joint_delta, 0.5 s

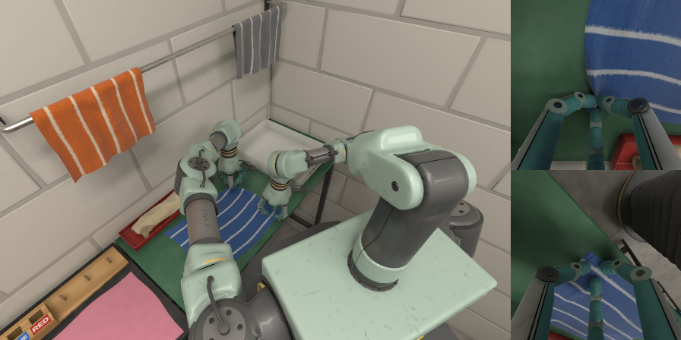R joints 71 27 -85 114 104 -106 -14, 428 -59 835, 5 10 -99, -68 73 4, 20, tips 0 -17 145, 15 8 145, -17 10 146. L joints 87 -3 -112 40 136 -96 46, 607 22 836, -9 4 -99, -91 40 10, 1, tips 0 9 143, 7 -3 142, -7 -4 142. Torso joints 347. Base. Camera -64 210 1625, 64 -27 -72, -42 -91 -3

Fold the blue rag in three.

R497497498498496501501480t500517492i478488487m525486485 L500500500501500500500526t500476484i472516474m528516474 B500500500
